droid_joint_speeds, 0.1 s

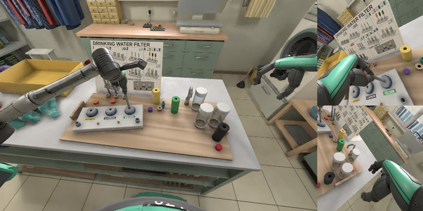R joints 73 83 -60 110 94 -63 -5, 469 -327 1122, 2 1 -100, 86 51 2, 68, tips 15 5 124, 24 89 125, 6 89 125, -10 40 66, -22 39 60. L joints 54 53 -53 118 36 -92 70, 498 215 1033, 3 0 -100, -94 -35 -2, 0, tips 14 -40 125, 17 -51 125, 7 -45 64, -10 -41 58, -22 -41 52. Torso joints 336. Base. Head 7 45. Camera 96 8 1392, 67 9 -73, 12 -99 -1

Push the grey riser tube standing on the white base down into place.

[0.00, -0.01, 0.00, -0.01, -0.01, -0.01, 0.01, 0.29, 0.000, 0.000, 0.000, 0.000, 0.000, 0.000, 0.000, 0.000, 0.000, 0.000, 0.000, 0.000, 0.000, 0.000, 0.000, -0.02, 0.00, -0.01, -0.01, -0.01, 0.03, 0.00, 1.00, 0.000, 0.000, 0.000, 0.000, 0.000, 0.000, 0.000, 0.000, 0.000, 0.000, 0.000, 0.000, 0.000, 0.000, 0.000, 0.000, 0.000, 0.000, 0.00, 0.00, 0.00]
